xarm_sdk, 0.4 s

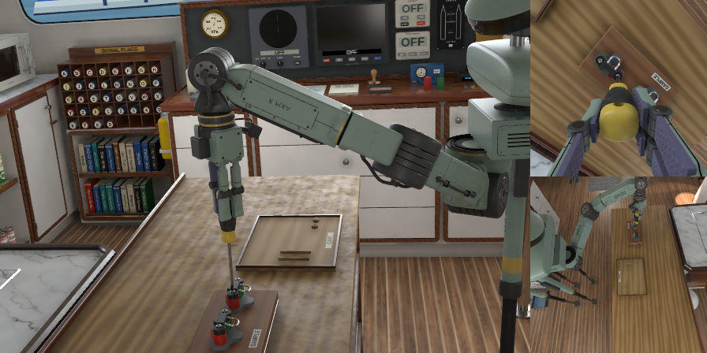R 733 241 242, 0 0 -100, -58 82 0, 31. Base. Camera 584 1419 685, 6 -95 -31, -100 -4 -7
arm.set_servo_cartesian([733.3, 241.1, 242.3, 180.0, 0.0, -144.7])
arm.set_gripper_position(220)
base.move(0.0, 0.0, 0.0)

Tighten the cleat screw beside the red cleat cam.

arm.set_servo_cartesian([734.6, 241.7, 246.2, 179.9, 0.0, -173.9])
arm.set_gripper_position(0)
base.move(-0.2, 0.0, 0.0)
